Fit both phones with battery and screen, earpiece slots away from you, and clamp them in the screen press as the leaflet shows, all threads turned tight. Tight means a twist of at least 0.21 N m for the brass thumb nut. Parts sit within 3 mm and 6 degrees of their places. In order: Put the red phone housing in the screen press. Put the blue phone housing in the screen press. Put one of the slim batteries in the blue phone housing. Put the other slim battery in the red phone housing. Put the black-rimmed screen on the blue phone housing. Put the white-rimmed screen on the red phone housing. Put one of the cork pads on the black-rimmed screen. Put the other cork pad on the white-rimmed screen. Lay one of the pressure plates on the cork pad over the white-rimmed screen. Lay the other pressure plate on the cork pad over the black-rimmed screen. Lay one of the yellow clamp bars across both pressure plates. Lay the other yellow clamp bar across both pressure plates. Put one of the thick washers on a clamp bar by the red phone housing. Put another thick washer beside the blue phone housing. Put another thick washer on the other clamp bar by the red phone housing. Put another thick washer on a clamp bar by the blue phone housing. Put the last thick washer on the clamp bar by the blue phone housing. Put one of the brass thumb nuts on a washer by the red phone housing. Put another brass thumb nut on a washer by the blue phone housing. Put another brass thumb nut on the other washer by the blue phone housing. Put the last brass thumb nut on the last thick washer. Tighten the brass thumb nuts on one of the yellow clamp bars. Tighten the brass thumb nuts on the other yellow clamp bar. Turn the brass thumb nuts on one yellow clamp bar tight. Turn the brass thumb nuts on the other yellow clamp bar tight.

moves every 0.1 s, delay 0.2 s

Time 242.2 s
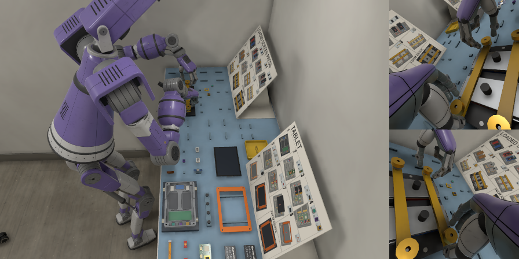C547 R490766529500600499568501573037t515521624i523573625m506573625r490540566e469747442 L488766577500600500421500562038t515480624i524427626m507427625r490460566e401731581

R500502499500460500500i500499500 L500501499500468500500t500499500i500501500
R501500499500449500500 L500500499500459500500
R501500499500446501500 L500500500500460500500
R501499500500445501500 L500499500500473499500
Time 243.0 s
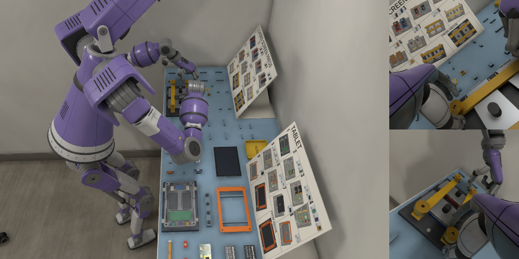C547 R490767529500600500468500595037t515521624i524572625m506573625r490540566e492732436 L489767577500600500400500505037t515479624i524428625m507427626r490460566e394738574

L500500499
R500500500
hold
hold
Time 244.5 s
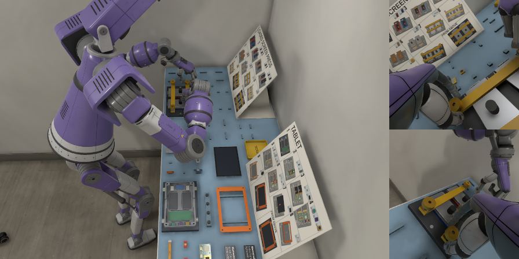C547 R490766529500600501463499593023t515531624i525568627m507568627r490540566e492731435 L487767577500600500400500505024t515471624i524433626m507431627r490460566e393738574

Rt503527487i498482494m499483492r500500497 Lt503471487i498518494m499518492r500500497
Rt503528487i497478493m500480492r500500497 Lt503471487i498519494m499520492r500500497
hold
Ri497478493r500500497 Li497517494r500500497
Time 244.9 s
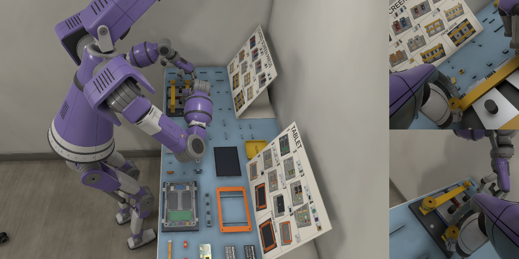C547 R490767528500600500463500593019t516535622i524569625m505568625r490540563e492732435 L487767577500600500400500505018t515466623i524435625m505432625r490459562e392738574

Rr500501497 L499500501500501500500i496516494m500520491r500499497
R500500497500507500500 L499500501500508500500
R500500497500515500500r500501497 L499500502501515500500r500499497
R499500498499519500500 L499500502501519500500
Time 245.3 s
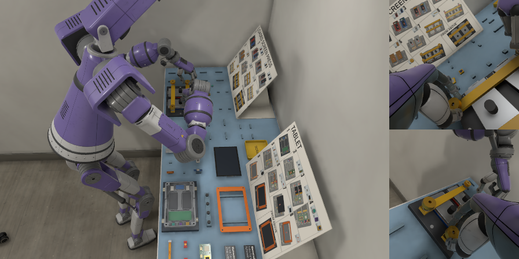C547 R490767528500600500464500593019t516534623i524568625m506567625r490541559e492732434 L487767577500600499400500507017t515466623i524436625m505432625r490459559e392738574

R499500498499520500500 L499500502500520501500e507492509
R500500498500521500500i497480493r500501499 L499500502500521501500t500471487r500499499
R500499498500521499500 L499500502500521500500
R500499498500522499500 L499500502500522500500t498471487i498518494m501518493
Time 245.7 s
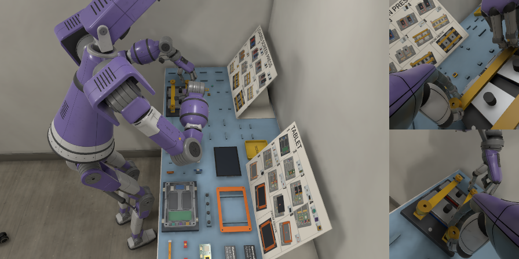C547 R490767528500600500489500599018t511534622i524567625m507568626r490542556e487735432 L487767577500600500405500532017t519466623i523435625m504433625r490458556e395734578

R500500499499521500500t509528488m498479491r500501500 L499500502500521500500
R500499499499521500500 L500500502500521500500
R500499499500522500500t511528487 L500500502500521501500
R500499499500521499500 L500500502500521501500t497471487m501518492
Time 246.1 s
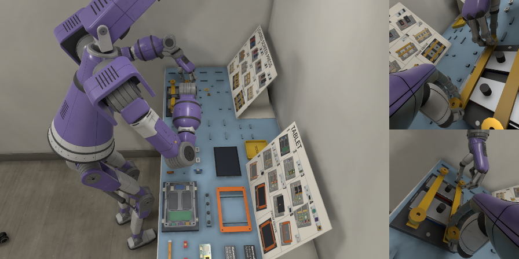C547 R489767528500600500518500598018t510534622i525566625m506568626r490543556e482739433 L487767578500600500419500558017t518466623i524435625m505433625r490457556e399731581

R500499499500521499500 L500500502501520500500
R500499499500514500500 L500500502501514500500
R500499499500507500500 Lt496471486
hold
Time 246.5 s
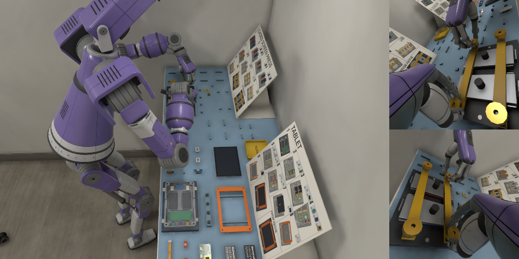C547 R489767528500600501544499590018t512534623i525566625m505567626r490543556e476743435 L487767578500600500438500578017t518467623i525435625m506433625r490457556e405728583

L500500501500500500500
hold
R500499499499506500500 L500500502500506500500
R500499499499512500500 L500500502500513500500
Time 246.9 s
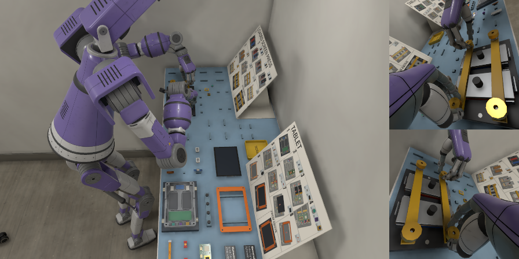C547 R489767528500600501546499589018t512534623i525567625m504567626r490543556e475743435 L487767578500600499440500580017t517467623i525436625m506433625r490457556e406728583

R499499499500517500500t510529486i496480493 L501500502501518500500t496471486i497516494
R499499500500518500500 L501500502501518500500
R499499500500518500500 L501500502500518500500
R499499500500518500500 L501500502500519500500
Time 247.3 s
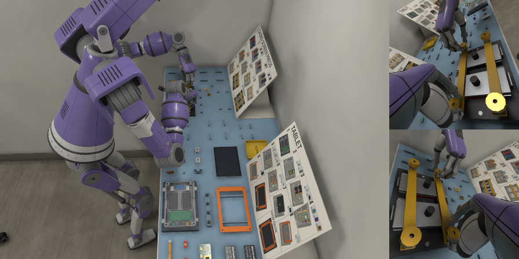C547 R489767528500600501560500580018t512534623i525567625m504567626r490543556e471746439 L487767578500600500455500589018t517467623i525436625m506433625r490457556e411726583

R499499500500518500500 L502500502501519500500
R499499500499518500500 L502499502501519500500
R499499500499518500500t511529486 L502499502500519500500
R499499500500518500500 L502500502500519500500
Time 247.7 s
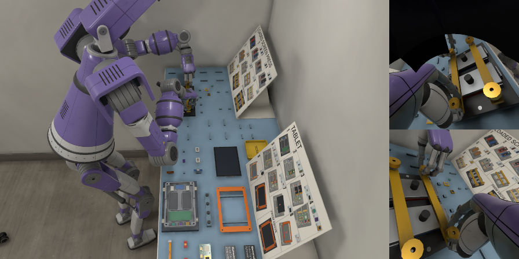C547 R489767529500600501577500563018t512534623i525567625m505567626r490543556e465748444 L488767578500600500479500598018t517467623i525436625m506433625r490457556e418722583

R499499501500518500500 L502500502501519500500t495471487
R499499501500517500500 L502499501501518500500
R499499500500513500500 L502499501501513500500
R499499500
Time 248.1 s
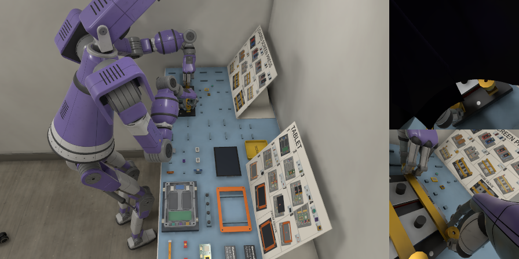C547 R489767529500600500590500543018t513534623i525566625m505567626r490543556e460750450 L488767579500600499504501600018t516467623i525436625m506433625r490457556e425719582

hold
hold
R499499501499507500500 L502500498t497482493i498510497m500512496
R499499501500514500500 L502500495t499497499i500502499m500502499
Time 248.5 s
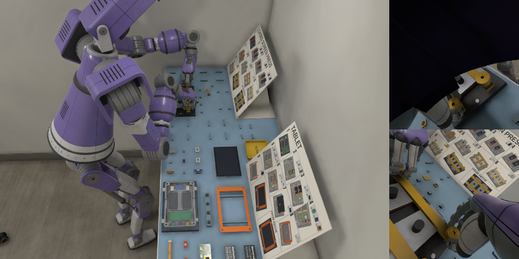C547 R489767529500600501593500536018t513534623i525566625m504567626r490543556e459750451 L488767579499600500512500599018t515467623i525436625m506432625r490457556e426718582

R500499501500518500500 Lt500501500i500499500m500499500
R500499501500517500500t512529486i496480493m501481492 Li500498500m500498500
R499499500500511500500 Lt499500499i500497500m500497500
R499499500 Lt498500499i500497500m500496500
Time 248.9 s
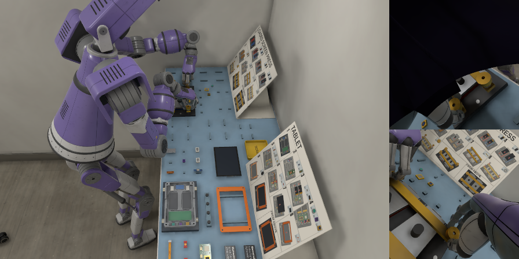C547 R489767529500600500598500520018t511534623i525565625m505567626r490543556e455750457 L488767578500600500512500599022t517471624i525435625m506432625r490457556e426718582

R499499500500502500500 L501500498t498507500i500493500m500493500r500501503
Lt497509500i499494500m500495500r500502506
Lt498509501m500498500r500503507
Lt499504501m500501500r500501506
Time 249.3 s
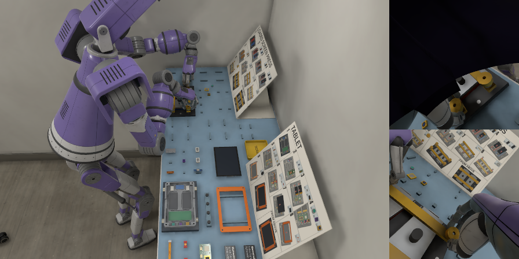C547 R489767529500600500599500513018t512533623i525565625m506567626r490543556e454750458 L488767577500600500512500599033t516475623i525429625m506426625r490458557e426719582

R500499500t511523491i497485495m499486494 Lt500500501i500499501r500500504
R502499500t504508498i499495499m500495499
R505499500t500499500i500501500m500501500 L500500500500497500500r500500502e497499504
R505499500t500499500i500502500 L500500500500478500500t500499500i500501500m500501500
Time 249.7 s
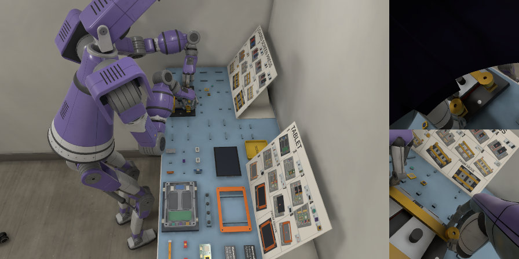C547 R489767529500600500599500513018t512533623i525565625m506567626r490543556e454750458 L488767577500600500512500599040t515481625i524426625m506426625r490460565e426719582

R504499500500498500500t501502499i500501500 L500500500500457500500
R502500501500481500500t501503499i500501500m500501500 L499500501500446500500
R501500500500463499500t501501499i500504500m500504500e525497467 L499500501500442500500
R501500499500453499500t502494500i499507500m500507500r500498504 L500500500500443499500
